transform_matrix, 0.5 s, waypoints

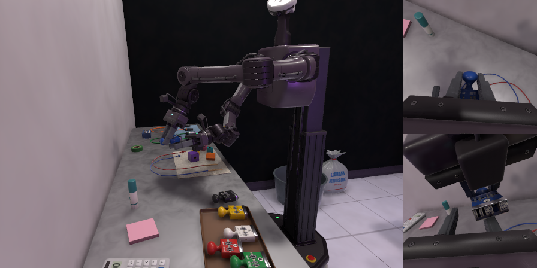R 597 211 134, 94 34 -8, 31 -92 -23, 45. L 635 188 151, 52 19 -83, 34 -94 0, 28. Camera 651 1122 435, -17 -95 -27, -98 18 -3
right matrix: 0.149 0.311 0.939 0.597 -0.192 -0.922 0.336 0.211 0.970 -0.231 -0.078 0.134; gripper: 0.045
left matrix: 0.781 0.341 0.524 0.635 0.280 -0.940 0.194 0.188 0.558 -0.005 -0.830 0.151; gripper: 0.028

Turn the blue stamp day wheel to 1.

right matrix: 0.149 0.310 0.939 0.602 -0.193 -0.922 0.335 0.213 0.970 -0.231 -0.078 0.140
left matrix: 0.781 0.340 0.523 0.635 0.280 -0.940 0.194 0.189 0.558 -0.005 -0.830 0.152; gripper: 0.000
